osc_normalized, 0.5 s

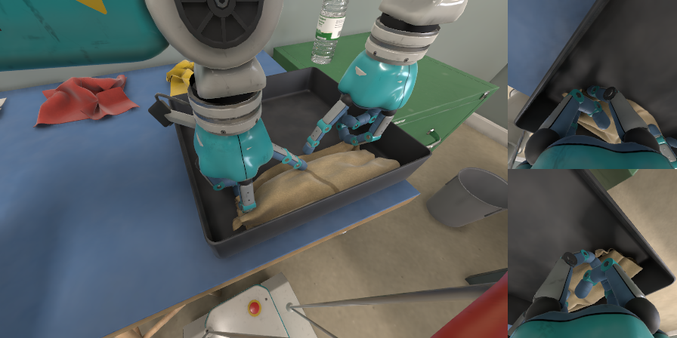R 291 -276 37, 1 0 -100, -100 9 -1, 0, tips 0 -5 121, -17 0 79, 0 4 119, -73 0 123. L 284 -77 19, -2 -1 -100, 100 -9 -2, 4, tips 0 -1 121, -17 0 79, 0 -18 126, -98 0 107. Base. Head -26 52. Camera 143 -33 253, 56 -27 -78, -44 -90 0

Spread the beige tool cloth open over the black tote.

[0.000, 0.000, 0.000, 0.000, 0.000, 0.000, 1.00, 0.000, 0.000, 0.000, 0.000, 0.000, 0.000, 0.000, 0.000, 0.000, 0.000, 0.000, 0.000, -0.003, 0.000, 0.004, 0.000, 0.000, 0.000, 1.00, 0.000, 0.072, 0.015, 0.000, 0.000, 0.000, 0.000, 0.028, -0.015, 0.000, 0.000, 0.000, 0.000, 0.000, 0.000, 0.000, 0.000]
